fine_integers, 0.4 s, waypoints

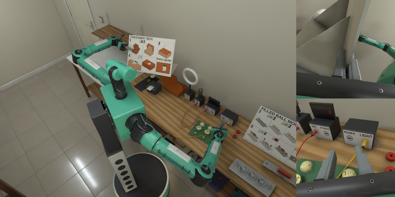R 688 -241 959, 68 65 -35, 71 -70 7, 36. L 335 573 1346, 54 -81 -24, -64 -58 51, 3. Base. Camera -69 -954 2247, 21 69 -69, 91 -40 -12
68758,-24068,95919,-21054,-9319,-15052,3570,33485,57317,134641,19226,-4218,11120,286,0,0,0

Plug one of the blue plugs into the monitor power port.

62490,-24008,98297,-17270,-13452,-13551,4170,33501,57276,134730,19077,-4198,11222,0,16,-1,-1
